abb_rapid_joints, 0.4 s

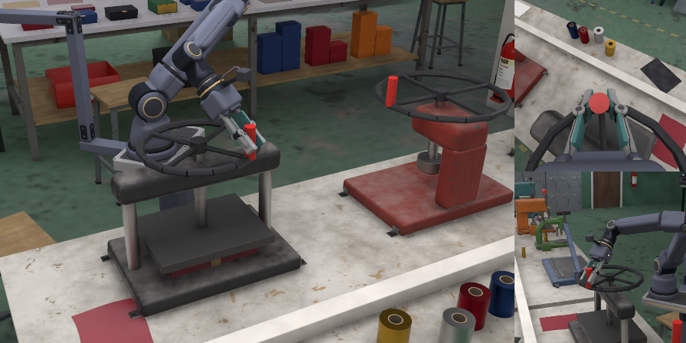R joints 46 -46 64 132 88 74 88, 300 341 353, 14 69 -71, 98 -21 -1, 23. Camera 1454 717 934, -84 -27 -47, -31 95 1
MoveAbsJ [45.9,-46.0,64.0,131.8,87.7,74.2,88.0], vmax, fine, tool0;
g_MoveTo 22.8;

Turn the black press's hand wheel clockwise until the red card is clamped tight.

MoveAbsJ [49.0,-44.6,65.3,131.2,88.2,73.1,86.2], vmax, fine, tool0;
g_MoveTo 13.0;
